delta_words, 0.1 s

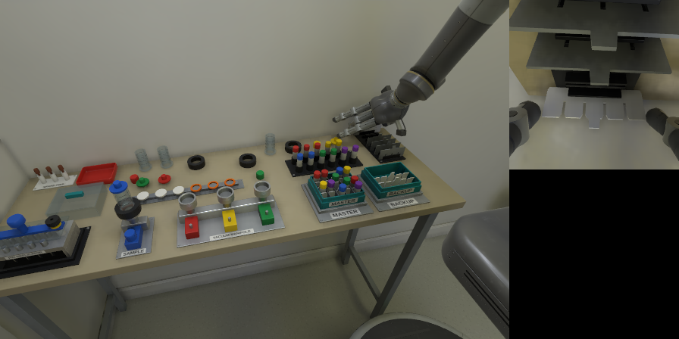R 395 513 883, -13 80 59, -98 -1 -20, 111, tips 0 -68 176, 30 124 157, 0 66 178, -30 125 157. Base. Camera 554, -2 62 78, 100 4 0

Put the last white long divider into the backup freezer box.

R right 0 tipaway 0 close 9t500503500i500500500m500493500r500500500
